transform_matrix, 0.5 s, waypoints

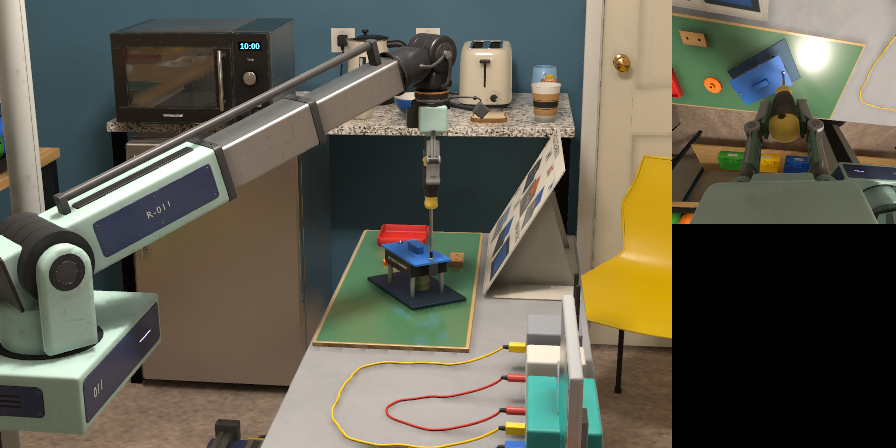R 578 577 266, 1 -1 -100, 18 -98 1, 32. Base. Camera 763 -1479 779, -17 94 -28, 98 17 -2
matrix: 0.983 0.182 0.006 0.578 0.182 -0.983 -0.009 0.577 0.005 0.010 -1.000 0.266; gripper: 0.032
base: 0.000 0.000 0.000

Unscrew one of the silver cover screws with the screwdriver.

matrix: 0.979 -0.205 0.002 0.577 -0.205 -0.979 -0.011 0.577 0.004 0.010 -1.000 0.277; gripper: 0.000
